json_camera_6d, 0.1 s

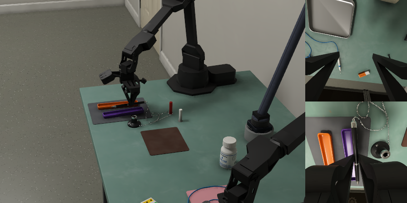R -85 4 1926, -2 87 50, 30 48 -83, 8. L 193 328 1141, 1 88 47, 34 44 -83, 66. Camera 1782, 0 -88 -48
{"right": {"position": [-0.085, 0.004, 1.926], "rotation": [0.954, -0.127, 0.270, 0.297, 0.480, -0.825], "gripper": 0.008}, "left": {"position": [0.193, 0.328, 1.141], "rotation": [0.941, -0.172, 0.292, 0.338, 0.442, -0.831], "gripper": 0.066}}

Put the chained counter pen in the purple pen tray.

{"right": {"position": [-0.089, 0.008, 1.943], "rotation": [0.959, -0.112, 0.262, 0.283, 0.476, -0.833], "gripper": 0.005}, "left": {"position": [0.193, 0.328, 1.141], "rotation": [0.941, -0.171, 0.292, 0.338, 0.442, -0.831], "gripper": 0.066}}
